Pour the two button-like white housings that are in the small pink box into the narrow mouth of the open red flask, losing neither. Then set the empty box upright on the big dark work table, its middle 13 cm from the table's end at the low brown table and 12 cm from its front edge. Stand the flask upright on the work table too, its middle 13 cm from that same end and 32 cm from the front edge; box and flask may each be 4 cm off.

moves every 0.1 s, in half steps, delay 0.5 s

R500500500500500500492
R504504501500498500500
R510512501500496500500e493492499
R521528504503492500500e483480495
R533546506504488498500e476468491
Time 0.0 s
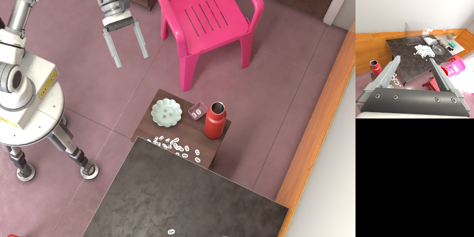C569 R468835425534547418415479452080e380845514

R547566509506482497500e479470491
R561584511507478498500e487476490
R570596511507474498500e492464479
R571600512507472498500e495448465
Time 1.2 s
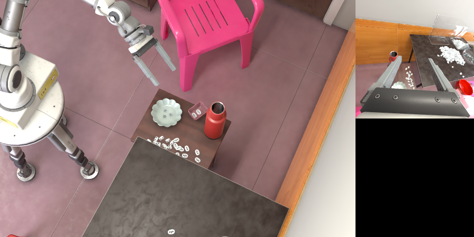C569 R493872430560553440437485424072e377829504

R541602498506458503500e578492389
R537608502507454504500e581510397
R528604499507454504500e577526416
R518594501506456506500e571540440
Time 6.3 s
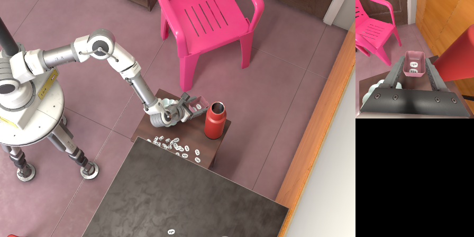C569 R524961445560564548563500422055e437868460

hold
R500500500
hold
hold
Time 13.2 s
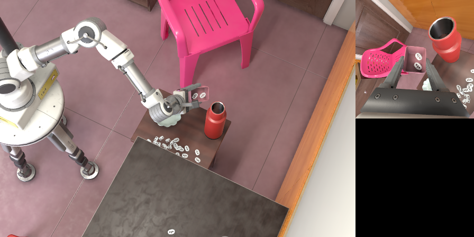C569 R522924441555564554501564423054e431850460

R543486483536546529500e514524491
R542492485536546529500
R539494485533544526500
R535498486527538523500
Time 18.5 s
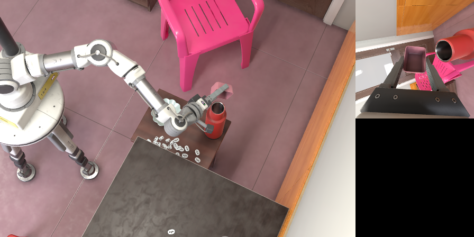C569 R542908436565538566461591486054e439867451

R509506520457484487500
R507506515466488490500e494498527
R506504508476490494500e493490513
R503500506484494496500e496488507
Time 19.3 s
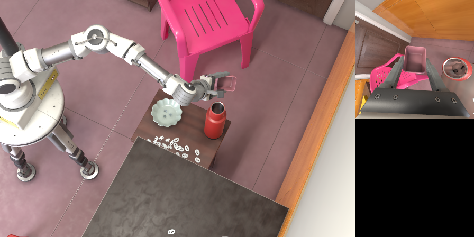C569 R546912446560565546489564424054e436864463

hold
R493498493497502500500
R484496482494504500500
R471490464492506500500
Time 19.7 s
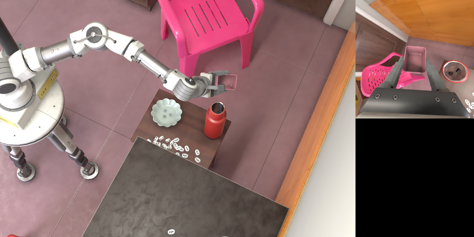C569 R546911446560567543492559419054e435863464

R458490446489510500500
R442490431484512502500
R433494420479514502500
R428504413479516502500e480480530
R427514411479516502500
R425524407477516503500e485484519
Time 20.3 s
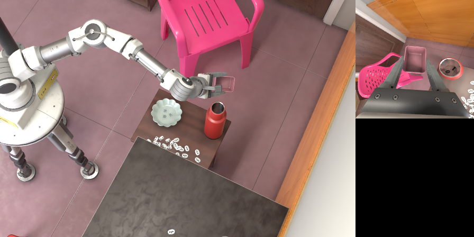C569 R543911443561568539490556418054e434861466

R427530411476516502500e486482515
R427534411477516501500e490490513
R426536413479516502500e496502510
R427536411479516502500e496492502
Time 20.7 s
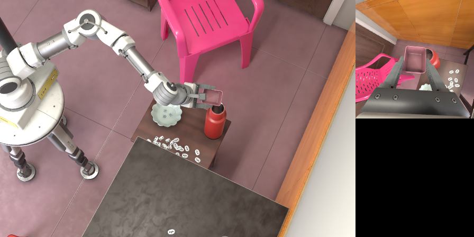C569 R531910428564572525482545413054e430857473

R426536410479516502500e499494499
R427536411479516502500e504504496
R426536410477518503500e505500489
R426534413477516501500e507504487
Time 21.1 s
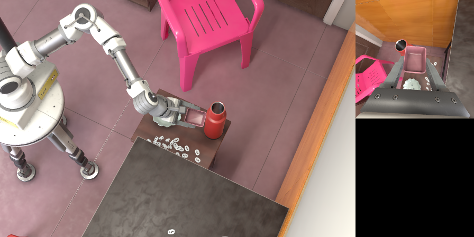C569 R516915409566575506472532409054e427854476

R427534414477516501500e509502481
R433540423482514502500e514510477
R440542429484512502500e516506468
R450550445489508500500e517512464
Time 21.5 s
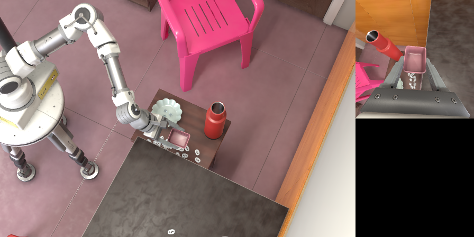C569 R501922391565575488462518409054e427854475

R461554457494506500500e517510461
R474554470497504500500e516510463
R481548479e515516470
R490536490
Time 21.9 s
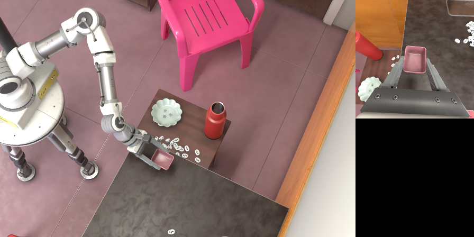C569 R487930374562572470452505412054e429854471

R496526496
R500516497
R500510500500500500526
hold
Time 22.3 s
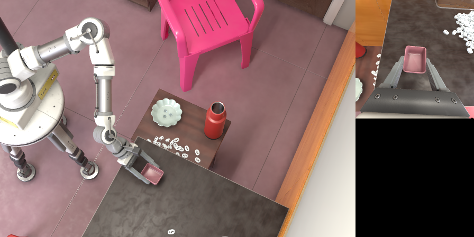C569 R478940365561571464448500414054e433857464

hold
hold
hold
hold
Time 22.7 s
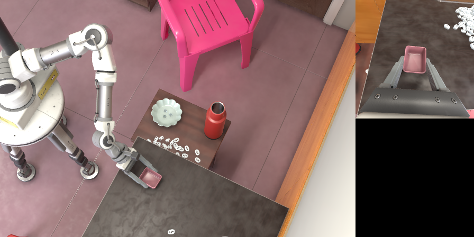C569 R477946363561571463448500414054e435860461

R499490501
R496478502
R492458506
R489440509
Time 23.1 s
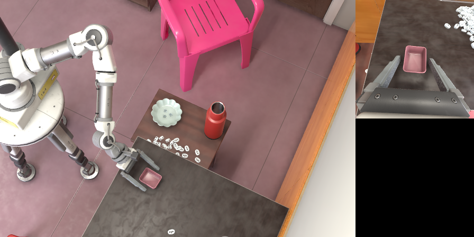C569 R477947363561571463448500414080e435861462

R492428517500498500500
R501426528500496500500
R518436545500492497500
R538450564498486496500
R557470579497482494500e470480543
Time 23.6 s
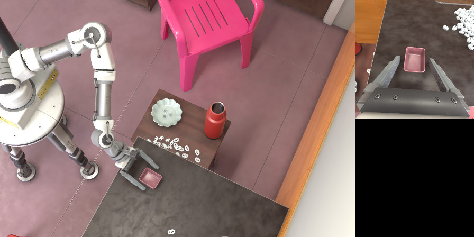C569 R476942364561571463448500414080e434858463

R570482589497480492500e474492545
R576488594497478492500
R579488597498478493500
R580488598498478493500
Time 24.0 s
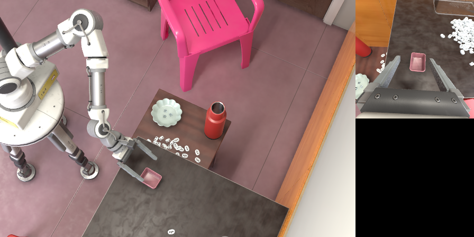C569 R477928369562570465451500413080e427846468

R579488597497478492500
R578488598497478492500
R576488597498478490500
R577490590500480492500e493510519
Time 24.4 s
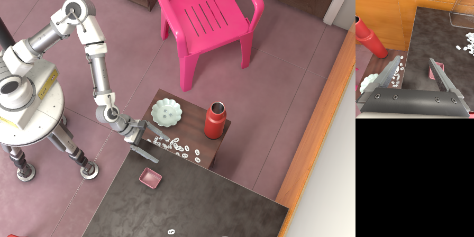C569 R489923386570566473463501407080e421843477

R574492579498482493500
R568496562498486496500
R559502542498490496500
R543504519500494497500
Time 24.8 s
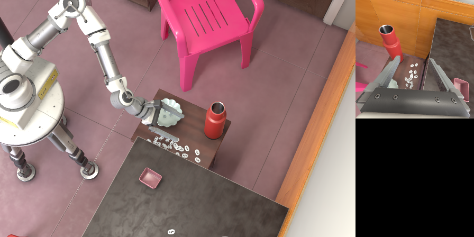C569 R505921406576562483477500403080e418846485

R526504508
R511502500
hold
hold
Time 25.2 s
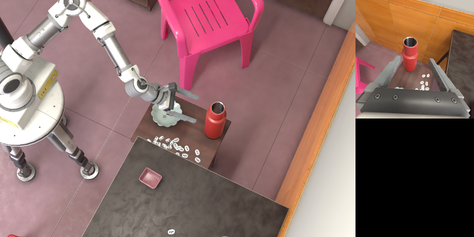C569 R520919423581559492490500401080e417848488

hold
R507504498
R517510497
R531520496
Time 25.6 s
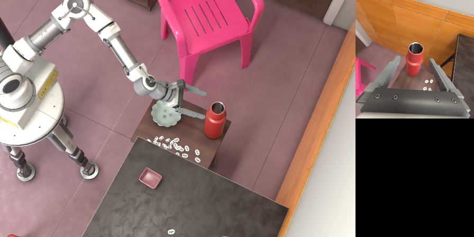C569 R526920425581558494492500400080e420851487

R542528493
R551536493
R554536493499502499500
R545532496e525528474
R537524496500500500460e519522477
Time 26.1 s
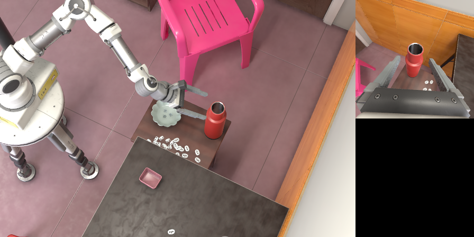C569 R528921425582558494492500400080e421852486

R525514497501500499460e512516484
R514510500500500500460
R504504498500500500460
R501504499500500500490
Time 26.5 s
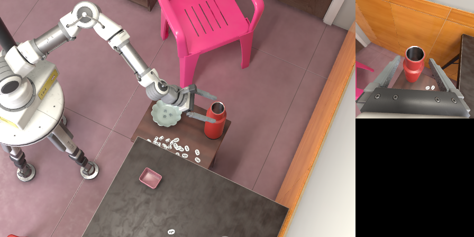C569 R537927424582558494492500400080e426860482

R499504499500500500490
R500504500500500500490
hold
R500502500
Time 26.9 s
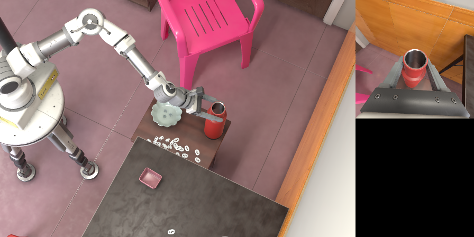C569 R543931423582557493492500400056e429863478

R500494500
R500482500
R500456500
R500432497
R499414499
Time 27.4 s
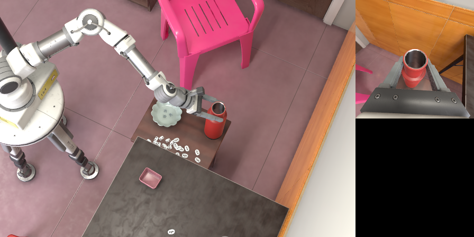C569 R543931423582557493492500400055e429863478

R500408500e480440492
R501410501e480444492
R500424500e483456492
R500446500e487472496
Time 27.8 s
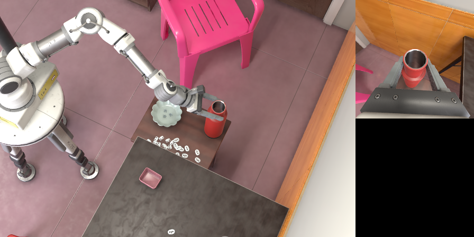C569 R543926423581558493492500400055e429861478

R500464500e491482497
R500482500
hold
hold
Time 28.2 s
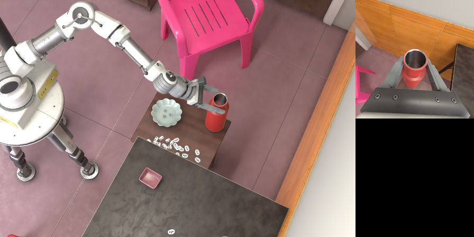C569 R543909423581558493492500400055e425850476

hold
R498494493
R497488483500502500500
R492476465499506499500
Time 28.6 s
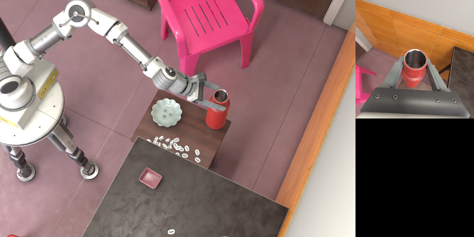C569 R543902423582557493492500400055e423845475

R487466449499508499500
R484454430500512500500
R482446414501514499500
R479446406501514499500
R478452402499514499500e505482457
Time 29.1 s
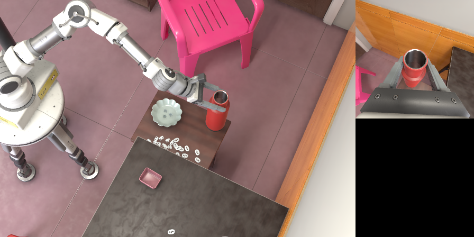C569 R542901421581558493491500400055e423845475

R478460396499516499500e507486455
R477472393500518500500e512496456
R476484389500520500500e517502453
R474490387500520500500
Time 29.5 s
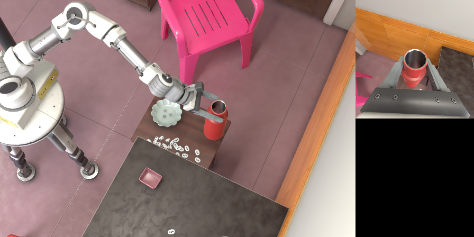C569 R539892406581557486483500401055e423842471

R473494386499520499500
R474496387499518499500
R475498390500518500500
R476502395500516500500
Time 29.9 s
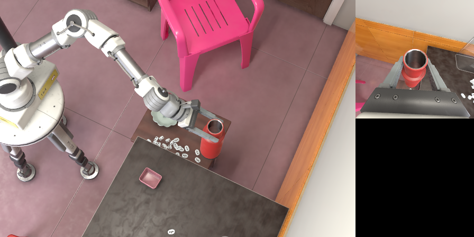C569 R535885385579557477472500404055e425839462

R478510404500514500500e513516443
R482520420500512500500e510516449
R486530442
R490536461500504500500
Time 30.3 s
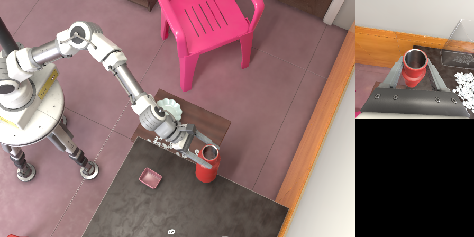C569 R530885362575557467459500409055e429842452

R492532476
R495530487
R497524494
R499514499
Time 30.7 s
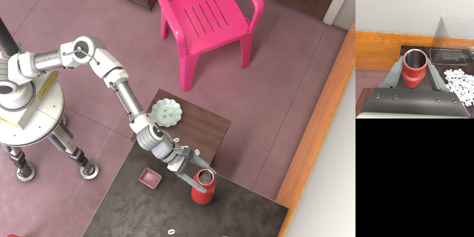C569 R526888344571557460451500413055e432845441

R500506500
R501504501500500500525
hold
R500504500
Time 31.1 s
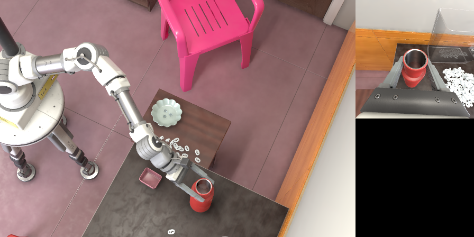C569 R525895340571557459450500413055e433849437

hold
hold
hold
R493496504
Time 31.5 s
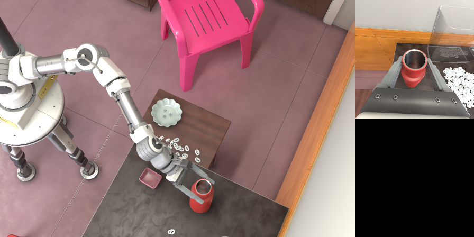C569 R525896339571557459450500413068e434850437

R483488512
R468474519
R455462527
R443452534
R436446538e460436548
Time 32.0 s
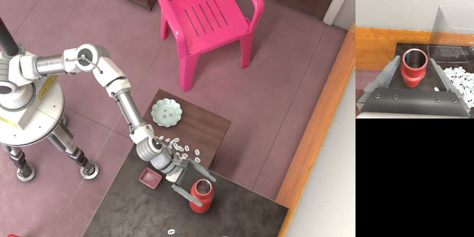C569 R525896339571557459450500413080e434850437

R436450536
R446458531
R461470524
R475480515
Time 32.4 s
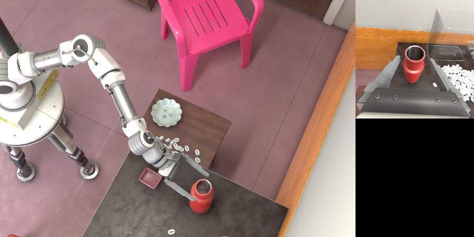C569 R518891344571557459450500413080e431844442

R486492506
R496496502
hold
hold
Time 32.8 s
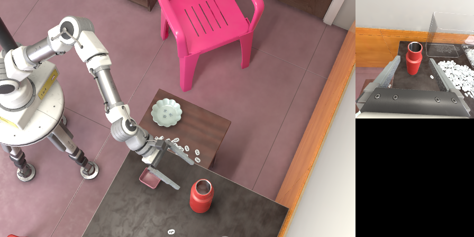C569 R506881351571557459450500413080e423833451

hold
hold
hold
hold
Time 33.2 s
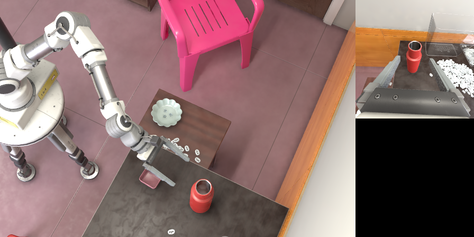C569 R504879352571557459450500413080e421830454

hold
hold
hold
hold
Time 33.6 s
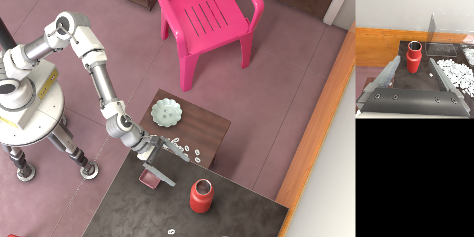C569 R504879352571557459450500413080e421830453

hold
hold
hold
hold
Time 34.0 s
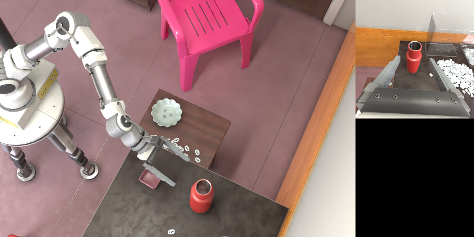C569 R504879352571557459450500413080e421830453

done
